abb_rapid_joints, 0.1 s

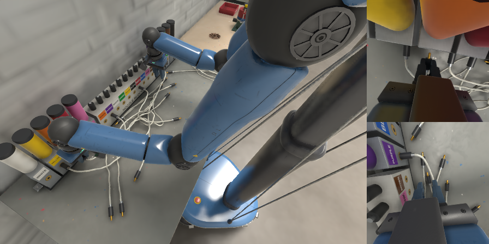R joints -14 18 87 -12 -107 95, 536 -149 933, 1 -20 -98, -100 -9 0, 24. L joints 22 11 91 5 -87 -20, 534 379 907, 27 1 -96, 4 -100 0, 14. Torso joints 775. Base. Camera 99 460 1507, 25 -55 -80, -88 -47 5
T_ROB_R: MoveAbsJ [-13.8,18.4,86.5,-11.8,-106.5,95.2], vmax, fine, tool0;
T_ROB_R: g_MoveTo 24.3;
T_ROB_L: MoveAbsJ [22.3,11.1,91.2,5.3,-87.2,-19.7], vmax, fine, tool0;
T_ROB_L: g_MoveTo 14.3;
Set_torso [775.0];
Set_base [0.0,0.0,0.0];

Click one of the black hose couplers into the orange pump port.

T_ROB_R: MoveAbsJ [-13.9,18.4,86.4,-11.8,-106.5,95.2], vmax, fine, tool0;
T_ROB_L: MoveAbsJ [22.0,12.6,89.2,5.3,-87.5,-19.9], vmax, fine, tool0;
T_ROB_L: g_MoveTo 0.0;
Set_base [-0.1,0.1,0.0];
